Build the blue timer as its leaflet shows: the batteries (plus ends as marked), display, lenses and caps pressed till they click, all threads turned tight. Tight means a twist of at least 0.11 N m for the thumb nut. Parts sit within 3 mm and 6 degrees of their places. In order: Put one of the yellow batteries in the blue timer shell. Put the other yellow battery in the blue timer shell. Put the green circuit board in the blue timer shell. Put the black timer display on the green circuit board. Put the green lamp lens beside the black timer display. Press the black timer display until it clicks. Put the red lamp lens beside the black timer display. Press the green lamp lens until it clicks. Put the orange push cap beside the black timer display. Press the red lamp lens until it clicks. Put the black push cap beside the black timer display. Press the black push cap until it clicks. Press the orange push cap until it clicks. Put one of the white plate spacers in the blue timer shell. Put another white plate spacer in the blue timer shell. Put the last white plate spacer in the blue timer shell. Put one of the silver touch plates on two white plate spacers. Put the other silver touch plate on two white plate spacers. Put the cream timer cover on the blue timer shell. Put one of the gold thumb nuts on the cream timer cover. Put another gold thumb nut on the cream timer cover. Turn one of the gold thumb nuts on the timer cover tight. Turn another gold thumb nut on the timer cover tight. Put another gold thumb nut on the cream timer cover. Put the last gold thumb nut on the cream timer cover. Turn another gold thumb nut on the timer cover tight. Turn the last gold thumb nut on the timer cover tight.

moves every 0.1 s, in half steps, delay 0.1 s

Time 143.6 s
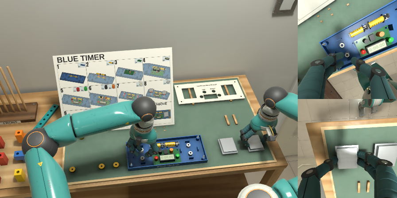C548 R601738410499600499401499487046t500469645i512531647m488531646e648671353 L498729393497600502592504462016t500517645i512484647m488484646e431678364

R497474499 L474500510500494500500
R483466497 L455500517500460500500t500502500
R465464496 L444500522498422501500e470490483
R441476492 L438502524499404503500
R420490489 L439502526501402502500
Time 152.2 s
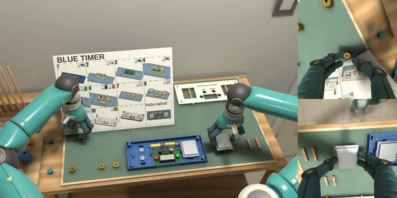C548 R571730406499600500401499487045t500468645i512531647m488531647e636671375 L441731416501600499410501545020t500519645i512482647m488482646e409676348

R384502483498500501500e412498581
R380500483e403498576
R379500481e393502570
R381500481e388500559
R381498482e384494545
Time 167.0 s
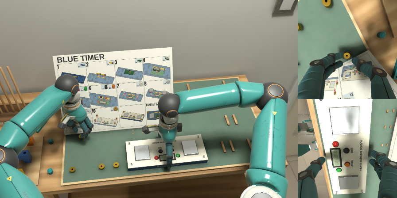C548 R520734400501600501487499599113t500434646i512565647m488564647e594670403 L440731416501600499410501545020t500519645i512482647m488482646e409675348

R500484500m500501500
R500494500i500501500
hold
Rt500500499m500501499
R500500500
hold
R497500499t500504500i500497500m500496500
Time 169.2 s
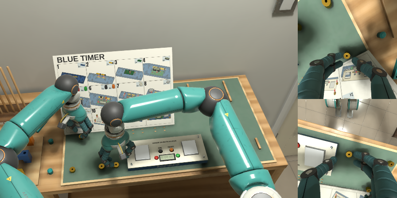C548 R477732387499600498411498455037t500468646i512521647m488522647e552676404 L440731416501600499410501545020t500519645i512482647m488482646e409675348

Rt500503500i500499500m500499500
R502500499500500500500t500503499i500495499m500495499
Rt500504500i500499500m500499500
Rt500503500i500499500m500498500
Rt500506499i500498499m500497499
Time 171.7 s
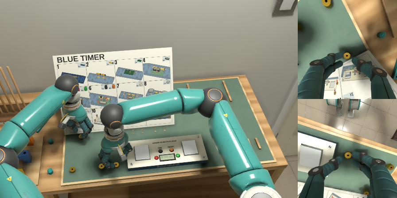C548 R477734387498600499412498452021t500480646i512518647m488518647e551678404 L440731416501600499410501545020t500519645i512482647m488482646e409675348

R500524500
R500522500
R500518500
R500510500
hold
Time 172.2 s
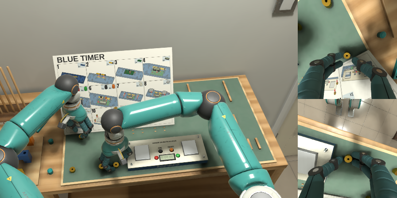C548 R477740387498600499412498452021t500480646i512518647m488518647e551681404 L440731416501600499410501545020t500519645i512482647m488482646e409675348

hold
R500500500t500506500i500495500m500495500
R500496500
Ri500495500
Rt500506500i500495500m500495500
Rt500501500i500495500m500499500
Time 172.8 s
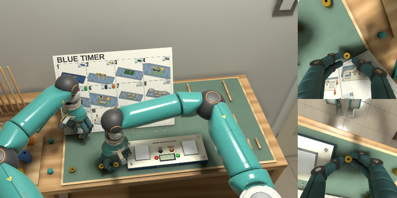C548 R477740387498600499412498452012t500485646i512514647m488515647e551681404 L440731416501600499410501545020t500519645i512482647m488482646e409675348

Rt500502499i500499500
Rt500506497i500497498m500496498
Rt500509495i500495497m500494497
R500498500t500507497i500496498m500495498 L500502500
R500486500i500495498m500495498 L500508500
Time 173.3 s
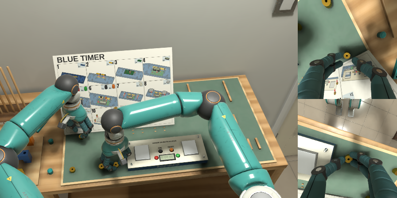C548 R477739387498600499412498452009t500487645i512513646m488514646e551681404 L440731416501600499410501545020t500519645i512482647m488482646e409675348

R501472502500496500500 L499516498499500498500
R507460501500480500500 L499522498
R521456501500462500500e519476502 L500524500
R544468504500446500500e541482507 L500522500
R570482507499432498500 L500518500
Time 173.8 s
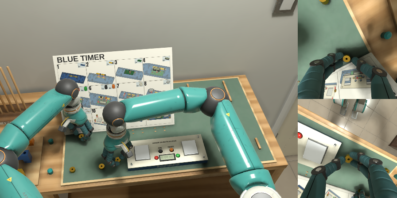C548 R480731387498600498424498435009t500487645i512513646m488514646e553677404 L440736416502600499410502544020t500519645i512482647m488482646e408678348

R593492510499416498500 L500510500
R609498511500406500500t500508497i500494498m500494498
R614500513500402500500m500493498e609510507
R613498511500400500500t500509497i500493498
R613498511499398498500
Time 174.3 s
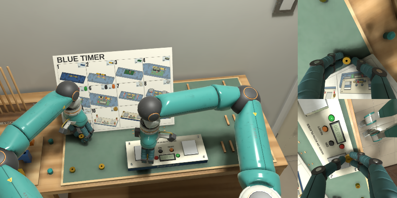C548 R508729390500600497497497400009t500487645i512513646m488514646e577679408 L440738416501600499410502544020t500519645i512482647m488482646e408679348

R613500511499398498500 L500502500
R613500511500398500500e613502467
R613500511500400500500 Lt500501501
R604498511499406498500
R591498511499418498500
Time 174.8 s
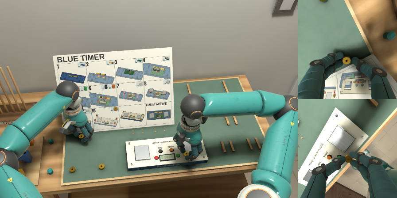C548 R539729392502600498580497439009t500487645i512513647m488514647e609681400 L440738416501600499410502544020t500519645i512482647m488482646e408679348

R565500507499446498500 Lt500501500
R539500504500474500500
R519500502500490500500
hold
hold
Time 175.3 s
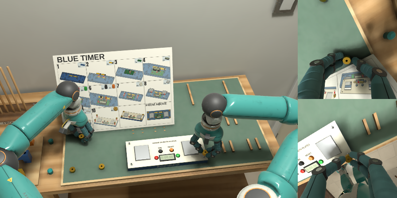C548 R552728393503600498596497471009t500487645i512513647m488514647e625680390 L440738416501600499410502545020t500519645i512482647m488482646e408679348

hold
Lt500502501
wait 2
R498506501 L500498500t500496500i500506500m500505500
R499514503 Lt500495500
R499518503 L501496502t500494500
R500516500 Lt500495500i500506500m500505500
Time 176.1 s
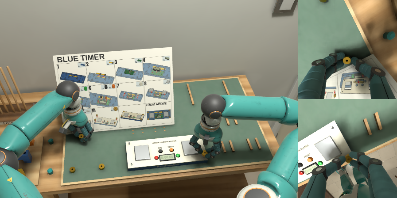C548 R552731394503600498595497470009t500487645i512513647m488514647e624680390 L440738416501600499410502544014t500516646i512486647m488485647e408679348

R500514500 L500498500t500500499i500506500m500500499
R500512500 Lt500497499i500502499m500502499
Lt500493497i500503498m500504498
Lt500491497i500503497m500505498
Lt500494498i500503498m500504499
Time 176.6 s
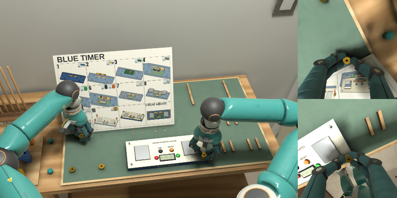C548 R552733394503600498595497470008t500487646i512512646m488514647e625682391 L440737416502600499410502545011t500515646i512488647m488486646e408678348

Lt500494498i500505498m500505499
hold
hold
L500488500m500505498
L502476499
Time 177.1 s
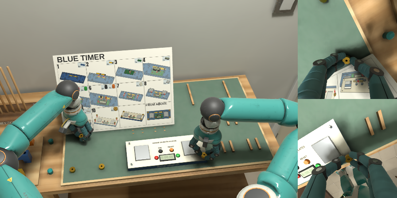C548 R552733394503600498595497470008t500487646i512512646m488514647e625682391 L440737416501600499410502545010t500514645i512488646m488486647e408678348

L506462499500494500500
L516458497500486500500e510472502
L539466493500480500500
L563480488500476500500
L585490483500468500500m500505498
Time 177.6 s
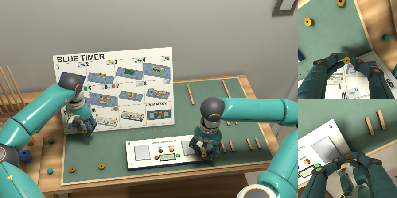C548 R552733394503600498595497470008t500487646i512512646m488514647e624682391 L447728414502600500406502534010t500514645i512488646m488486646e410673349

L598496479500464500500t500493497
L606498477500462500500i500505498
L608498476499460498500
L599496480499464498500m500506498
L585498483499470498500i500506498
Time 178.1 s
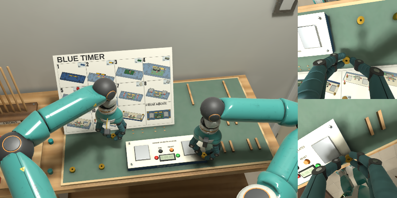C548 R552733394503600498595497470008t500487646i512512646m488514647e624682391 L474727408501600500400501500009t500514645i512488646m488486646e419670355

L560498487500480500500
Rt500508497m500492497 L536500492500490500500t500493497
L514500498
hold
Lt500492497m500507498
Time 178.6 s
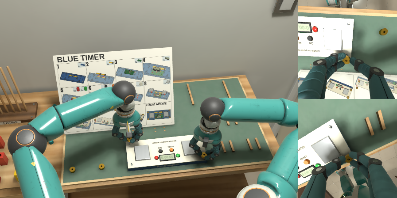C548 R552733394503600498595497470008t500487646i512512646m488513647e624682391 L486727406501600501401501487009t500514645i512488646m488486646e427668359

hold
L500500500
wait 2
L499508498
L498514496
L499518498
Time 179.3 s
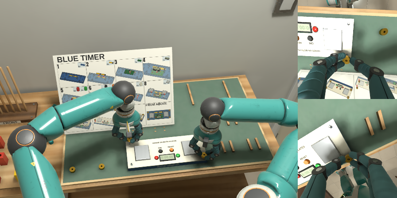C548 R552733394503600498595497470008t500487646i512512646m488513646e625682391 L486727406501600501401502487009t500514645i512488646m488486647e426668359

L499516498
L499516498
L500512500
hold
L500502500
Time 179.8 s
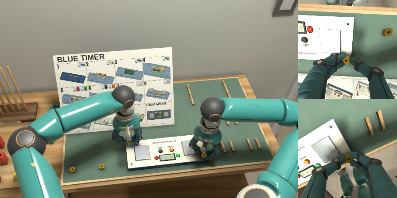C548 R552733394503600498595497470008t500487646i512512646m488513646e625682391 L485732406501600501401502487009t500514645i512488646m488486647e426670359

hold
hold
R500502500502526499500t500512495i500491497m500490496 L500500500499522498500t500489495i500509496m500510496
R500502500502554499500t500513494i500490496m500489495e499492498 L500500500499550498500t500488495i500510496m500511496e501502502
R501502502500580500500t500514494 L499500503500580500500t500487495
R503500501500602500500 L499500503500602500500i500510496m500511496
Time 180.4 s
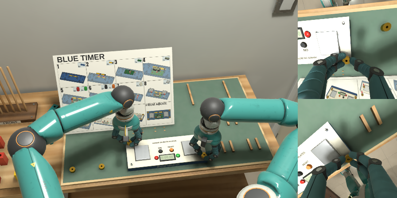C548 R552733394503600499588496452008t500487646i512512646m488513646e624681390 L485732406502600500400502505008t500513645i512489646m488487646e426671359

R503500501500612500500m500489496 L499500503500610500500
R503502501500614500500e511490490 L501500502500612500500
R504502500500616500500 L501500502500612500500
R504500498500616500500 L501500502500614500500
R504500498500614500500 L501500502502614499500
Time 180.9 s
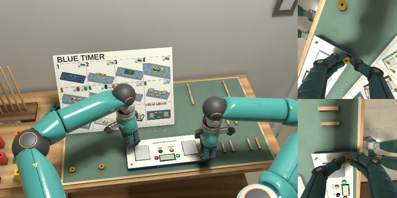C548 R553733394501600497504497400008t500487646i512511646m488513646e626679388 L485732406501600497452503588008t500513645i512489646m488487646e427675361

R504502498500614500500 L501500502502612499500
R501502497500616500500e505486491 L503500501500612500500e504504505
R501500497500616500500 L503500501500612500500
R501500497500614500500 L503500501500614500500
R500502496500614500500 L502500499502614499500
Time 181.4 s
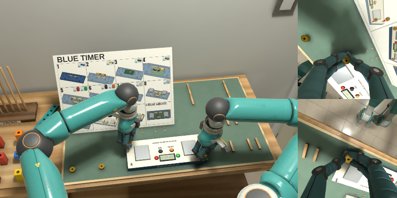C548 R554733393499600498413498451008t500487646i512511646m488513646e628677386 L486732407498600497554503584008t500513645i512489646m488487646e428678362

R498502496502616499500 L502500499502612499500
R498500496500614500500 L502500499500612500500
R498500496500614500500 L502500499500612500500
R496502497500616500500e495492503 L501500497500612500500e496502497
R497502499500616500500 L501500497500614500500
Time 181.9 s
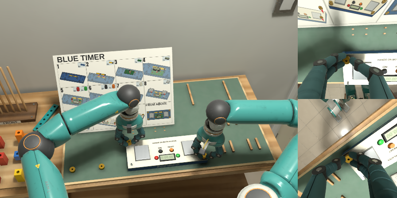C548 R553733393499600501416498554008t500487645i512511646m488513646e628676386 L487732406497600500600503493008t500513645i512489646m488487646e428681363

R497500499500614500500 L499500498500614500500
R497502499500614500500 L499500498499612498500
R496502500500616500500 L499500498499612498500
R496502502500616500500e492496506 L499500498502614499500
R496502502500614500500 L499500498502614499500
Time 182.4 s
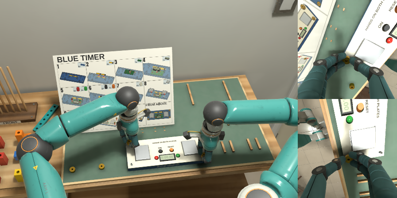C548 R552734392501600502509498600007t500488645i512511646m488513646e626675388 L486732406498600502542503409008t500513645i512489646m488487646e426683362

R498500501500614500500 L499498498500612500500
R499502503500612500500 L497498499500608500500e497502499
R499502503500592500500 L497500499500590500500
R499500503500566500500 L499500498500564500500
R500502500500534500500 L500500500500534500500
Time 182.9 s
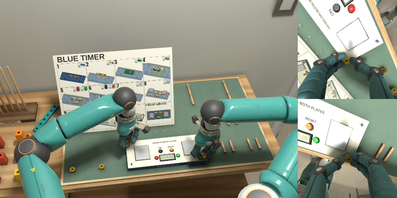C548 R552734393503600500589497545007t500488645i512511646m488513646e625675389 L486732405501600503447503415008t500513645i512489646m488487646e425684362

R500502500500510500500
R500500500500502500500 L500498500500502500500
hold
hold
Rt500510496i500493498m500491497 Lt500490496i500507498m500509497
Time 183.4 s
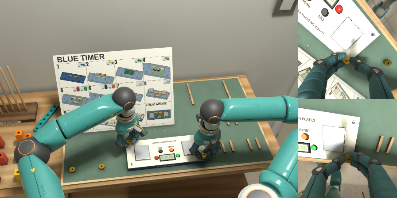C548 R552734393503600500595497531007t500488645i512511646m488513646e625675389 L486732405501600502434502425008t500513645i512489646m488487646e425685362

R500498500500496500500t500503499i500498499m500497499 L500496500500496500500t500497499i500502499m500503499
R502496499500476500500t500499500i500501500m500501500e503494496 L500494500500476500500t500501500i500499500m500499500
R503494496500450500500t500498500i500502500m500502500 L500490500500450500500t500502500i500498500m500498500
R503492496500420500500t500497500i500503500m500503500 L500492500500420500500t500503500i500497500m500497500
R501496497500396500500t500497500i500503500m500504500 L500496500498398501500t500503500i500497500m500497500
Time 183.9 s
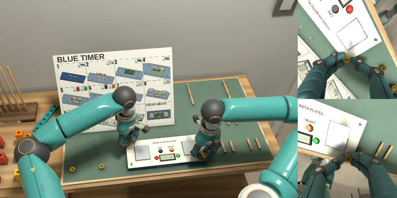C548 R552733393503600501583497555012t500485646i512514647m488515647e625674388 L486730405500600503457503410012t500515646i512487647m488485647e425684361

R502500499500386500500m500502500 L503500501498388501500i500496500
R502500499500384500500t500498500e507498492 L503500501500384500500e509486500
R502500499500384500500 L503500501500384500500
R503498501500384500500i500501500 L503500501500386500500
R503500501499384498500 L503500501500386500500i500499500
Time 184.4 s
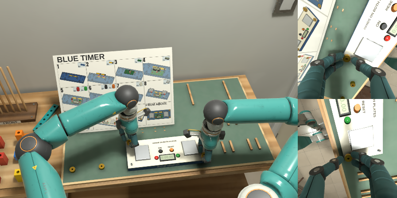C548 R553732393501600502491498600018t500482646i512517647m488517647e627674387 L486730406498600502558503419018t500518646i512483647m488483647e426681362

R503500501499384498500 L501500502500384500500
R503500501498382501500e508502494 L499500503498384501500e506486504
R501500502498384501500 L501500502498386501500
R501500502500384500500 L501500502501386502500
R502500504500384500500 L499502503501386502500
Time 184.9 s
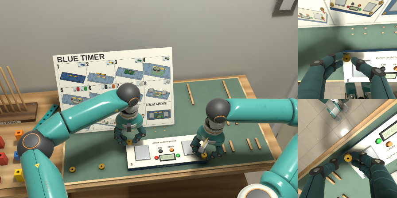C548 R553732393499600500407499537018t500482646i512517647m488517647e628676386 L487730406497600499599503514018t500518646i512483647m488483647e428678362

R502500504500384500500e500502500 L499500503500386500500
R499500503500384500500 L499500503500384500500
R498500501500384500500 L496500502500384500500
R498500501500384500500e494506507 L496500502500386500500e498484492
R498500501500384500500 L498498501500386500500
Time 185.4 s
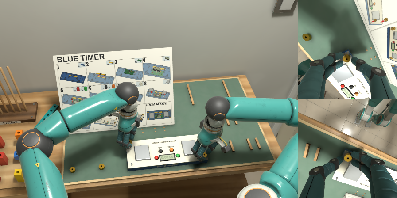C548 R553732393499600498425498434018t500482646i512517647m488517647e628677387 L486730407499600498533503594018t500518646i512483647m488483647e428677362

R498500501500384500500 L497498499498384501500
R498500501500384500500e490502507 L497500499498384501500
R496500502500384500500 L497500499500386500500
R497500499500384500500 L497500499501386502500
R497500499500384500500 L499500498500384500500
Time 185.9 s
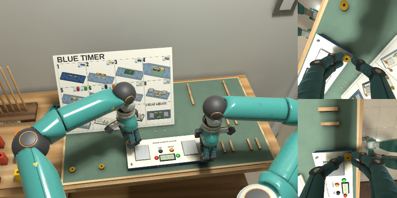C548 R553732394501600497525497403018t500482646i512517647m488517647e626679389 L485730406501600498432502573018t500518646i512483647m488483647e427673361

R497500499500384500500 L501500497500386500500e498476492
R499502498499388498500 L498500496498390501500
R499504498500408500500 L499502498500410500500
R499506498500434500500 L499508498500434500500
R500504500500464500500 L500506500500464500500
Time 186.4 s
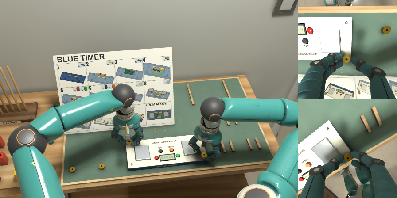C548 R552733393504600499594496466018t500482646i512517647m488517647e624682391 L485731406502600501401502486018t500518646i512483647m488483647e426668359

R500506500 L500504500
hold
hold
hold
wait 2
R500500500500502500500t500506500i500495500m500495500 L500502500500502500500t500494500i500505500m500506500
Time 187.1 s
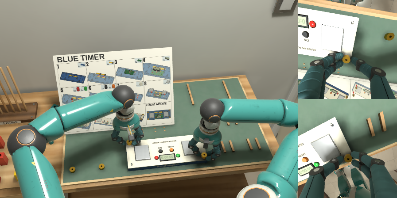C548 R552734393504600499597496476018t500482646i512517647m488517647e624683391 L485732406502600501403502476018t500518646i512483647m488483647e426668359

R500500500500506500500e499492498 L500502500500506500500
R500500500500510500500t500506499i500495500m500495500 L500500500500510500500t500494500i500505500
R500500500500514500500t500501499i500499500m500495500 L500500500500514500500t500499500i500505500m500501500
R501500502500530500500t500504498i500497499m500498499 L500500500500530500500t500494497i500504498m500505498
R501500502500552500500t500510496i500493497m500495498 L501500502500550500500t500489495i500507497m500509496
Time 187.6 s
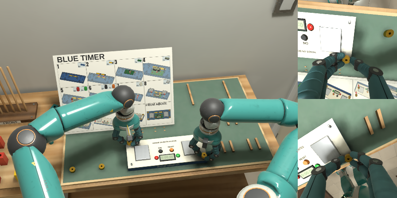C548 R552734393504600499594496466011t500485646i512514647m488513647e624682391 L485732406502600500401502486011t500514646i512486647m488486647e426669359

R501500502500580500500t500515494i500490496m500492496 L501500502500578500500t500484493i500510495m500512495
R503500501500602500500t500512496i500492497m500493497 L501500502500602500500
R503500501500612500500 L501498502500612500500i500510496
R503500501500614500500t500510496e507484490 L503498501500612500500
R504500498500614500500t500512495i500491497m500492497 L503500501500612500500
